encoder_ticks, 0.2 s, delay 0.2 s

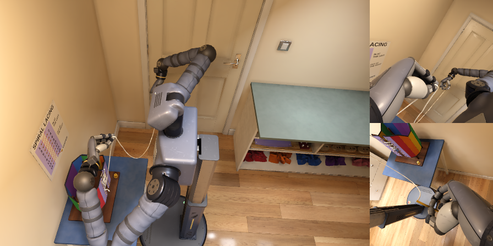R joints 57 130 -94 114 139 -67 -20, 136 -443 390, -49 65 -58, 83 12 -55, 0, tips 17 38 106, 19 52 108, 7 44 64, -10 43 58, -22 41 52. L joints 44 36 -20 133 110 -59 53, 303 16 655, -63 -73 -28, -70 68 -20, 0, tips 15 -44 124, 22 -50 126, 4 -47 126, -13 -48 122, -27 -49 110. Torso joints 923. Base. Camera 46 649 1600, -4 -61 -79, -100 -3 7
2696,3525,980,3349,3627,1282,1816,0,17,38,106,19,52,108,7,44,64,-10,43,58,-22,41,52,2546,2460,1816,3565,3304,1372,2651,0,15,-44,124,22,-50,126,4,-47,126,-13,-48,122,-27,-49,110,923,0,0,2048

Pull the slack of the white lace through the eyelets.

2647,3449,1104,3464,3526,1396,1983,0,17,41,104,19,49,106,7,44,64,-10,42,58,-22,41,52,2632,2445,1876,3512,3418,1361,2716,0,16,-54,120,21,-42,123,5,-44,123,-12,-47,121,-27,-49,110,923,0,0,2048
